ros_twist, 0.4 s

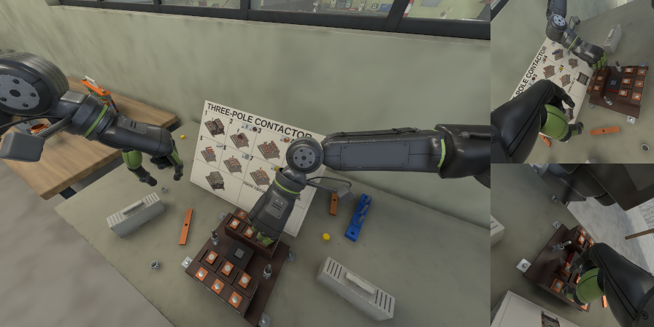R 321 -29 94, 19 10 -98, -89 43 -13, 16, tips 15 25 124, 15 68 125, 6 45 71, -10 41 63, -21 40 57. L 337 199 252, 1 0 -100, -39 92 0, 18, tips 15 -24 125, 15 -70 126, 7 -43 74, -10 -40 66, -21 -39 59. Base. Camera 104 10 535, 72 7 -70, 9 -100 0

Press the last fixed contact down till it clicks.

right_twist: {linear: {x: 0.000, y: 0.000, z: -0.021}, angular: {x: 0.00, y: 0.00, z: 0.00}}
right_gripper: {position: 0.016}
right_thumb: {thumb_x: 0.000, thumb_y: 0.000, thumb_z: 0.000}
right_index: {index_x: 0.000, index_y: 0.003, index_z: 0.000}
right_middle: {middle_x: 0.001, middle_y: -0.001, middle_z: 0.004}
right_ring: {ring_x: 0.000, ring_y: -0.003, ring_z: 0.005}
right_little: {little_x: -0.001, little_y: -0.001, little_z: 0.005}
left_twist: {linear: {x: -0.002, y: 0.001, z: 0.001}, angular: {x: 0.00, y: 0.00, z: 0.00}}
left_gripper: {position: 0.018}
left_thumb: {thumb_x: 0.000, thumb_y: 0.000, thumb_z: 0.000}
left_index: {index_x: 0.000, index_y: 0.000, index_z: 0.000}
left_middle: {middle_x: 0.000, middle_y: 0.000, middle_z: 0.000}
left_ring: {ring_x: 0.000, ring_y: 0.000, ring_z: 0.000}
left_little: {little_x: 0.000, little_y: 0.000, little_z: 0.000}
cmd_vel: {linear: {x: 0.000, y: 0.000}, angular: {z: 0.000}}
